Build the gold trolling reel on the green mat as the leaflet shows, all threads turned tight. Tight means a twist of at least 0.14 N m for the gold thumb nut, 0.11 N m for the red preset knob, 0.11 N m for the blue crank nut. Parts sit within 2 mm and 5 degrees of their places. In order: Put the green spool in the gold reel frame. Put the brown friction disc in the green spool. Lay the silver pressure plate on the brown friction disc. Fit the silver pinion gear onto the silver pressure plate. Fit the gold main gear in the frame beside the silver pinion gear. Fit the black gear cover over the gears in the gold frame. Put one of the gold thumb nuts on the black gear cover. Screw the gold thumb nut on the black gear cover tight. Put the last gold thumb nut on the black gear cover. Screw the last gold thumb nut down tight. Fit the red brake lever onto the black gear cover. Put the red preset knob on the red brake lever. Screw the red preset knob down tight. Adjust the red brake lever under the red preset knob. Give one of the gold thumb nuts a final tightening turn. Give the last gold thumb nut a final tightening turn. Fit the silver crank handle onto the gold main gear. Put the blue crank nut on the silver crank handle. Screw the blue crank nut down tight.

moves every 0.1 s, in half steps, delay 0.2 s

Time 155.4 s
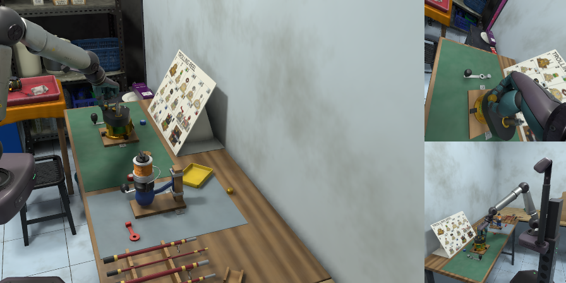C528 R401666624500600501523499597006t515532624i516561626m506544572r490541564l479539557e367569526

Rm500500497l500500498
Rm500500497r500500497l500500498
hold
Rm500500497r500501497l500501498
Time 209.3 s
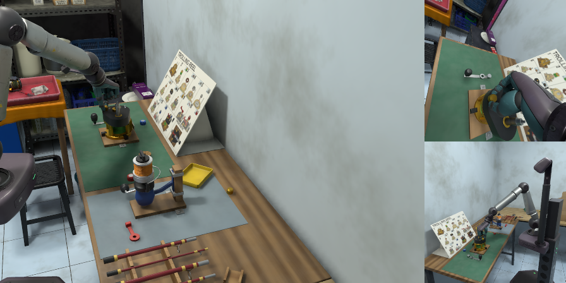C528 R401667624500600501523499597006t515532625i516562627m506544569r490541563l479541557e367570526

Rt500495499
Rt495497499i504502499
Rt489502500i510499500
Rt486506500i513495500
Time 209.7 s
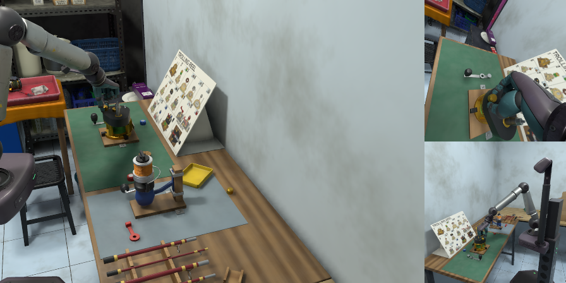C528 R401667624500600501523499597012t515528624i516565626m506544569r490541563l479541557e367570526

Rt490508500i510493500
Rt497509500i502492499
Rt506511499i496489497
Rt510512498i494487496
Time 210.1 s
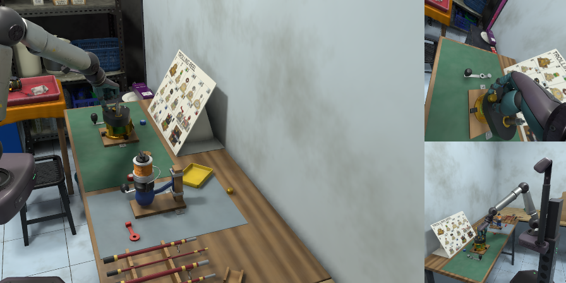C528 R401667624500600501523499597002t502535624i529559626m506544569r490541563l479541557e367570526

Rt511507499i495490497
Ri495491497
Rt510507498i494491496
Rt511508498
